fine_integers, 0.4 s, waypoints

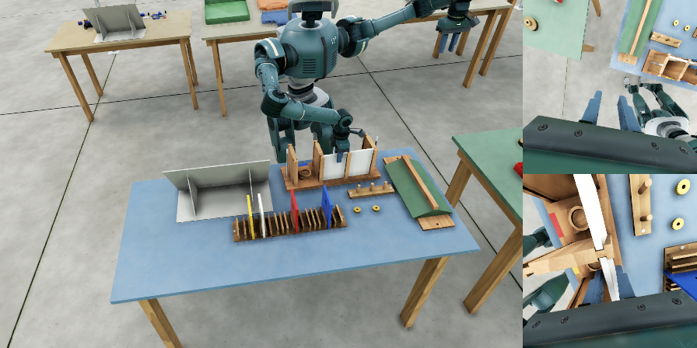R 411 -81 146, 0 0 -100, 95 -32 0, 22. L 432 380 529, 0 0 -100, -30 -95 -1, 30. Base. Camera 1333 -864 1203, -66 29 -69, 45 89 -5
41097,-8147,14569,25473,18383,-27,2225,43161,38017,52898,-30998,4790,-33,2951,0,0,0

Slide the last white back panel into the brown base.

41747,-10918,21085,26322,17133,21,2625,43124,38012,52878,-30997,4790,-37,2951,20,-12,-5
